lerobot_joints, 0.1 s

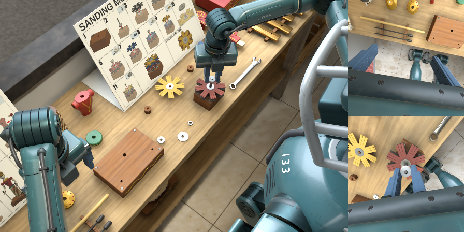R joints 102 46 -102 107 -83 85 -75, 442 -189 103, 0 0 -100, -71 -71 0, 21. L joints 111 60 -86 95 103 -111 38, 442 332 254, 0 0 -100, 0 -100 0, 110. Torso joints 255. Base. Camera 93 438 952, 34 -44 -83, -77 -63 2
{"right_j1.pos": 102.5, "right_j2.pos": 45.8, "right_j3.pos": -101.9, "right_j4.pos": 107.1, "right_j5.pos": -82.6, "right_j6.pos": 84.8, "right_j7.pos": -75.1, "right_grip.pos": 19, "left_j1.pos": 110.8, "left_j2.pos": 60.3, "left_j3.pos": -86.2, "left_j4.pos": 95.5, "left_j5.pos": 103.0, "left_j6.pos": -110.6, "left_j7.pos": 37.9, "left_grip.pos": 100, "t1.pos": 255.2, "forward.pos": 0.0, "left.pos": 0.0, "turn_left.pos": 0.0}

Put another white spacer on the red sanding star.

{"right_j1.pos": 102.6, "right_j2.pos": 45.7, "right_j3.pos": -103.2, "right_j4.pos": 107.1, "right_j5.pos": -82.8, "right_j6.pos": 83.6, "right_j7.pos": -75.1, "right_grip.pos": 12, "left_j1.pos": 110.8, "left_j2.pos": 60.2, "left_j3.pos": -86.2, "left_j4.pos": 95.4, "left_j5.pos": 103.0, "left_j6.pos": -110.7, "left_j7.pos": 37.9, "left_grip.pos": 100, "t1.pos": 254.4, "forward.pos": -0.2, "left.pos": 0.0, "turn_left.pos": 0.0}
